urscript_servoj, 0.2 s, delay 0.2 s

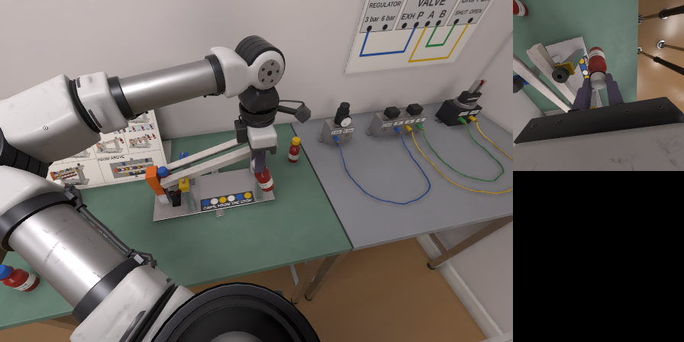R joints -51 109 75 124 66 91 15, 602 -96 242, 0 0 -100, -100 0 0, 26. Torso joints 687. Base. Camera 246 -16 626, 64 -14 -75, -21 -98 0
servoj([-0.8968, 1.9039, 1.3112, 2.1560, 1.1528, 1.5965, 0.2589])
rq_move(195)
set_torso([0.687])
set_base([0.000, 0.000, 0.0000])

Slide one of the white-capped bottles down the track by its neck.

servoj([-0.5703, 1.8890, 1.3702, 1.8878, 1.2087, 1.6442, 0.2028])
rq_move(216)
set_torso([0.686])
